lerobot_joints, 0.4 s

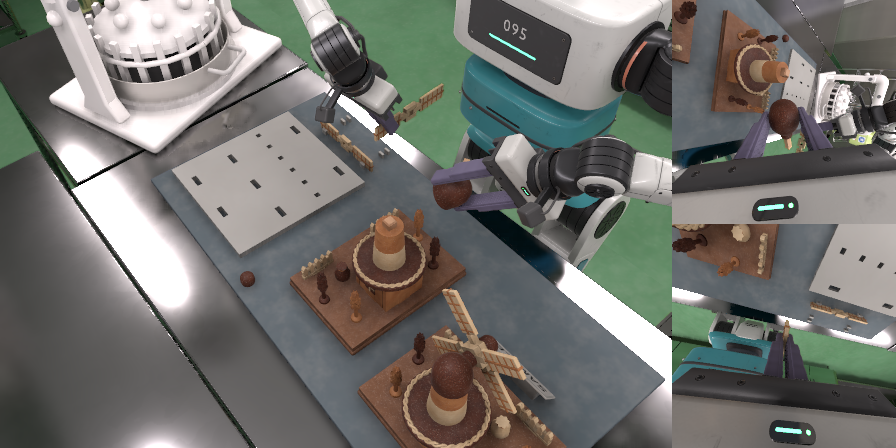R joints 108 33 -102 106 -51 95 65, 309 -127 205, -46 -4 -89, 9 -100 0, 5. L joints 97 75 -88 131 -63 48 -106, 382 104 264, 19 -75 -63, 32 -56 76, 51. Torso joints 359. Base. Camera 910 545 997, -36 -53 -77, -78 62 -6
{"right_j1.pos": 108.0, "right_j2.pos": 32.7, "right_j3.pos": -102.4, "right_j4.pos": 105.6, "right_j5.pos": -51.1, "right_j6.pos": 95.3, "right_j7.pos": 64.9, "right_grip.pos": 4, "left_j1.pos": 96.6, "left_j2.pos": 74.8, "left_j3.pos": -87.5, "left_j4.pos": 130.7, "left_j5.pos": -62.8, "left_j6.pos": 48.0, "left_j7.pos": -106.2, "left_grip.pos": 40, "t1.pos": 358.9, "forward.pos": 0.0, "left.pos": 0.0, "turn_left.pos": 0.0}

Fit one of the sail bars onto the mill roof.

{"right_j1.pos": 110.5, "right_j2.pos": 32.5, "right_j3.pos": -101.5, "right_j4.pos": 104.7, "right_j5.pos": -46.7, "right_j6.pos": 89.3, "right_j7.pos": 80.7, "right_grip.pos": 0, "left_j1.pos": 96.6, "left_j2.pos": 74.8, "left_j3.pos": -87.5, "left_j4.pos": 130.7, "left_j5.pos": -62.7, "left_j6.pos": 48.0, "left_j7.pos": -106.2, "left_grip.pos": 32, "t1.pos": 359.0, "forward.pos": -0.1, "left.pos": 0.0, "turn_left.pos": 0.0}
